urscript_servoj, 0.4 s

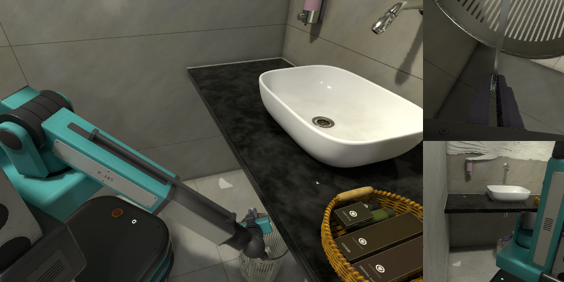R joints 72 56 195 65 -76 -144, 453 -486 319, 83 29 -47, -47 82 -33, 9. Torso joints 328. Camera -240 -675 1195, 71 39 -59, 48 -88 -1
servoj([1.2623, 0.9739, 0.195, 1.1408, -1.3201, -2.5075])
rq_move(236)
set_torso([0.328])

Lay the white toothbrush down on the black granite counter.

servoj([1.1307, 1.0234, 0.094, 0.9664, -0.9459, -2.5612])
rq_move(255)
